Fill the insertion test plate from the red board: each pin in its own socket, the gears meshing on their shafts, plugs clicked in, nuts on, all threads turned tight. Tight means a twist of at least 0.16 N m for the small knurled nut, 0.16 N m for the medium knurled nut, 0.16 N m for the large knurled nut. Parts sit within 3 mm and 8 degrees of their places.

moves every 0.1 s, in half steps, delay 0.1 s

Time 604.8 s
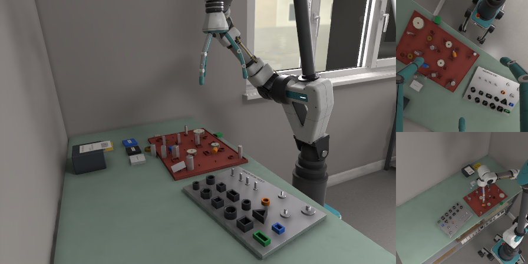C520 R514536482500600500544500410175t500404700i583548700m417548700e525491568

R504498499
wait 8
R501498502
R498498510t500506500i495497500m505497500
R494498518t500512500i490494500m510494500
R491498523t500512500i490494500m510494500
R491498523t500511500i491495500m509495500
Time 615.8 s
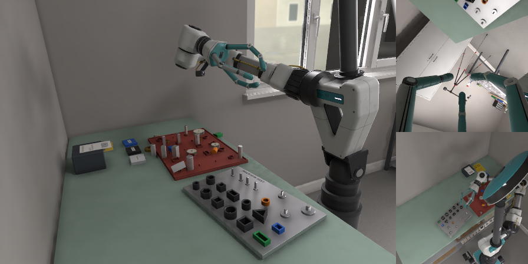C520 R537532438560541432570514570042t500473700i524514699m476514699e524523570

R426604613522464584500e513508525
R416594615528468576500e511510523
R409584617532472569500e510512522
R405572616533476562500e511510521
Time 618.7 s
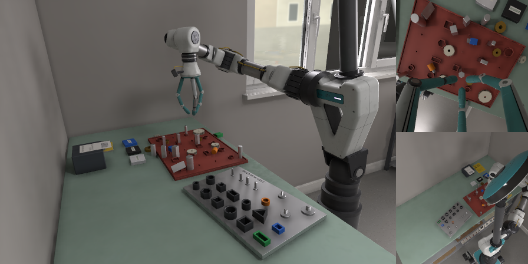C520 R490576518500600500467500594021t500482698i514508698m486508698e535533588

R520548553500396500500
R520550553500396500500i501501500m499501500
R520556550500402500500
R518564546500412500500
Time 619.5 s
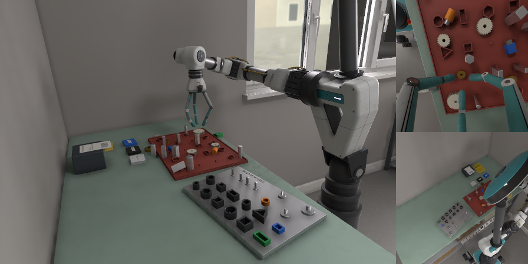C520 R495596532500600500404500527034t500477700i520512700m480512700e548545601

hold
hold
hold
R503498500
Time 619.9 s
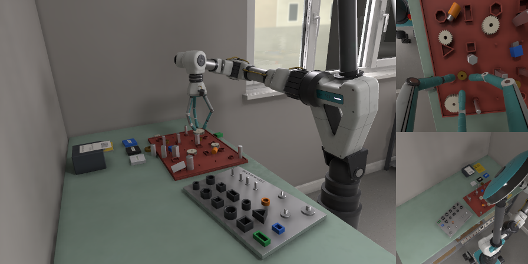C520 R495598532500600500403500524034t500477700i520512700m480512700e548545601

R503500500
R503516500
R501532499
R501546499
R501552499
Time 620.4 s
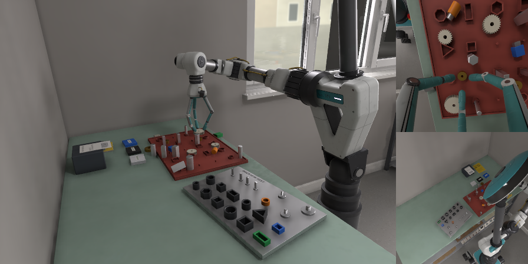C520 R495600532500600500403500524034t500477700i520512700m480512700e548545601

R503550500
R503546500
R503530500
hold
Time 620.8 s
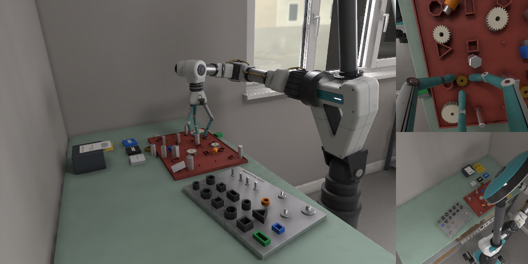C520 R495609533500600500403500524034t500477700i520512700m480512700e549548602

hold
Rt500503500i497498500m503498500
Rt500505500i496497500m504497500
Rt500505500i496497500m504497500
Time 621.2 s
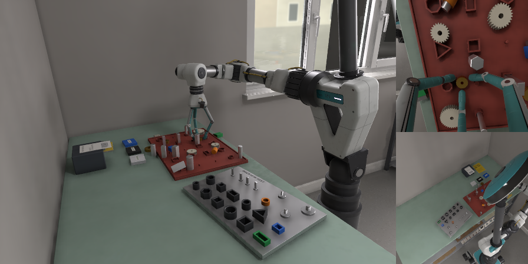C520 R495610533500600500403500524032t500478700i519511700m481511700e549548602

Rt500505500i495497500m505497500
Rt500505500i495498500m505498500
Rt500501500i499500500m501500500
Rt500504498i494496497m506497497
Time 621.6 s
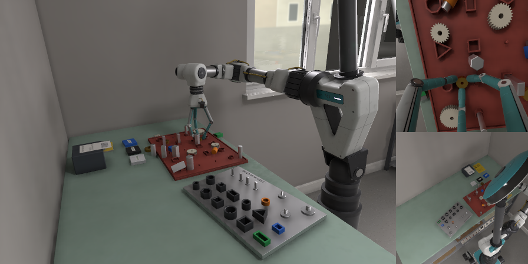C520 R495610533500600500403500524022t500483700i515509700m485508700e549548602

Rt500509496i489493495m511493495
Rt500509497
hold
hold
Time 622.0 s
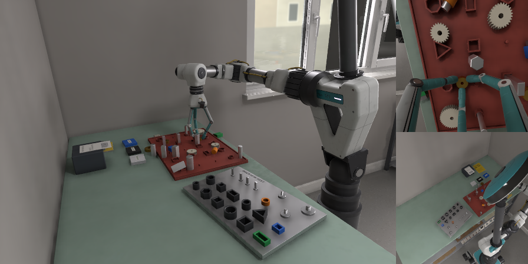C520 R495610533500600500403500524020t500484699i515508699m486508699e549548602

R503472497
R505446491500496500500
R516414466500486500500
R533402436500472500500
